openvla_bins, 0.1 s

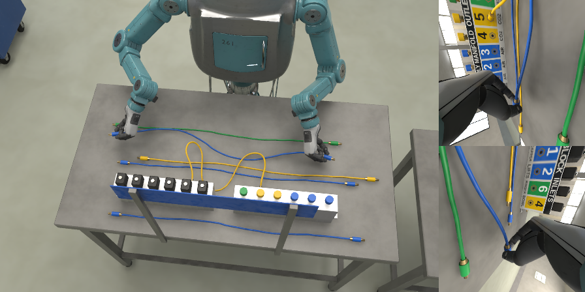R -384 -48 1578, -75 29 60, 13 94 -30, 4, tips 15 34 124, 16 59 126, 7 45 63. L 382 38 1508, 72 49 49, 38 -87 31, 4, tips 16 -33 124, 16 -59 126, 7 -45 63. Base. Camera 1427, -4 -46 -89

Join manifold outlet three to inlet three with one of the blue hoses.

144 126 126 133 121 116 0 128 127 129 128 129 128 128 128 128 124 122 127 136 132 138 0 127 129 128 128 128 128 128 128 128 128 128 128
